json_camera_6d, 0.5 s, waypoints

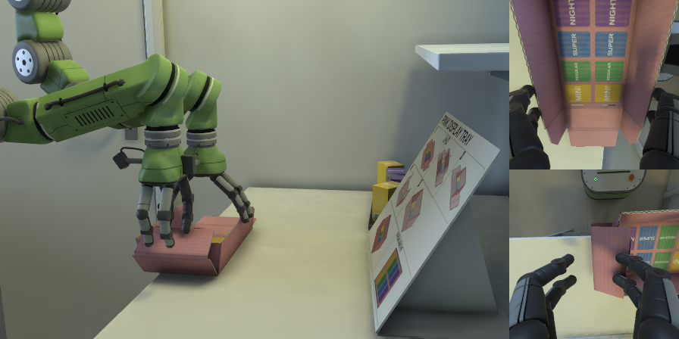R -148 107 1000, 2 98 21, 24 -21 95, 60, tips 18 -37 146, 18 40 146, -18 37 146, -18 -37 146. L -102 97 1204, 2 98 22, -97 -3 24, 126, tips 18 88 138, 18 -90 137, -18 -88 138, -18 90 137. Base. Camera 405, -2 -98 -21
{"right": {"position": [-0.148, 0.107, 1.000], "rotation": [-0.972, -0.030, 0.234, 0.235, -0.207, 0.950], "gripper": 0.060, "thumb": [0.018, -0.037, 0.146], "index": [0.018, 0.040, 0.146], "middle": [-0.018, 0.037, 0.146], "ring": [-0.018, -0.037, 0.146]}, "left": {"position": [-0.102, 0.097, 1.204], "rotation": [-0.240, 0.217, -0.946, -0.970, -0.029, 0.240], "gripper": 0.126, "thumb": [0.018, 0.088, 0.138], "index": [0.018, -0.090, 0.137], "middle": [-0.018, -0.088, 0.138], "ring": [-0.018, 0.090, 0.137]}, "base": [0.000, 0.000, 0.000]}

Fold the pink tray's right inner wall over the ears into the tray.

{"right": {"position": [-0.170, 0.093, 0.931], "rotation": [-0.975, -0.029, 0.220, 0.218, -0.302, 0.928], "gripper": 0.048, "thumb": [0.018, -0.035, 0.147], "index": [0.018, 0.034, 0.146], "middle": [-0.018, 0.034, 0.146], "ring": [-0.018, -0.034, 0.146]}, "left": {"position": [-0.102, 0.097, 1.204], "rotation": [-0.245, 0.212, -0.946, -0.969, -0.030, 0.245], "gripper": 0.126, "thumb": [0.018, 0.078, 0.143], "index": [0.018, -0.071, 0.145], "middle": [-0.018, -0.068, 0.146], "ring": [-0.018, 0.071, 0.145]}, "base": [0.000, 0.000, 0.000]}
